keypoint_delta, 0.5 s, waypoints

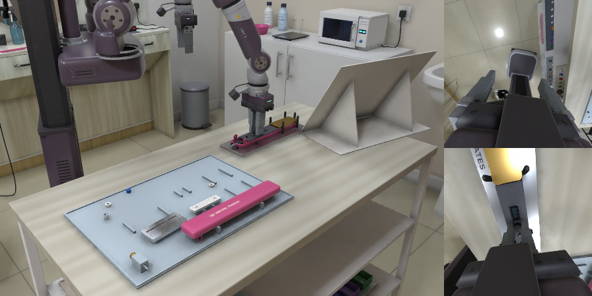R 109 526 1230, 0 100 0, 67 0 -74, 17. L -138 336 1569, 0 100 0, 34 0 -94, 94. Base. Camera 572, 0 43 90, 100 0 0

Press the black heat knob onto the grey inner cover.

R501495500509499489487500513 L503500500500501500500501500 B500500500
